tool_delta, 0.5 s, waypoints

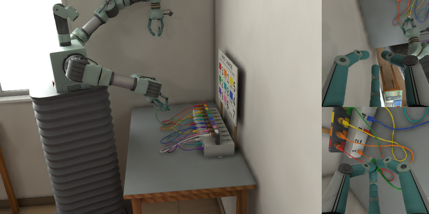R -22 775 1799, 66 75 -7, -75 66 10, 7, tips 0 -8 141, 13 2 143, -13 2 144. L -46 375 2044, 0 100 0, 37 0 -93, 30, tips 0 23 147, 20 -11 147, -20 -11 147. Camera 902, -3 39 92, 100 7 0

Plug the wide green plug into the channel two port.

R480475606518485487493t500499500i489500495m512499495 L500500500500500500501t500500500i501500500m500500500
